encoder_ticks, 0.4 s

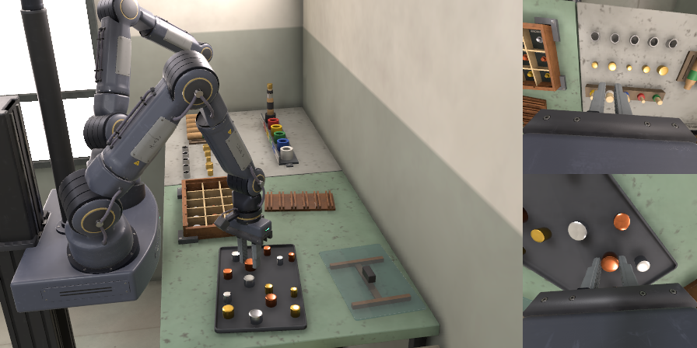R joints -19 46 -7 115 -32 29 -1, 400 -106 29, 0 -1 -100, -71 70 -1, 29. L joints 43 11 0 97 -17 58 -36, 324 517 185, 0 0 -100, 0 100 0, 14. Torso joints 577. Base. Camera 291 -1314 840, 11 90 -43, 99 -13 -3
1829,2569,1970,3352,1679,2373,2035,29,2542,2177,2044,3155,1856,2711,1634,14,577,0,0,2048

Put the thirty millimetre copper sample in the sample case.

1823,2517,1990,3355,1698,2427,2022,0,2542,2177,2044,3155,1856,2710,1633,14,577,0,0,2048
